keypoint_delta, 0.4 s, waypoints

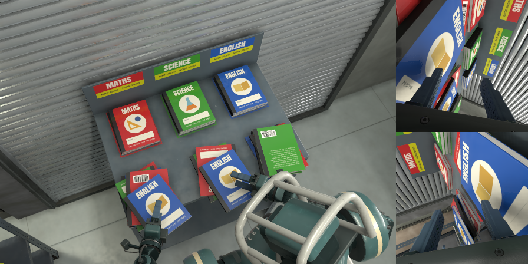R 163 1333 476, -83 36 43, 32 93 -17, 57. L -108 1310 357, 11 35 93, 5 -94 34, 57. Base. Camera 2302, 2 90 45, 100 -2 0

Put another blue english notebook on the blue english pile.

R569531446503467498473445514 L543530413451469497457445530
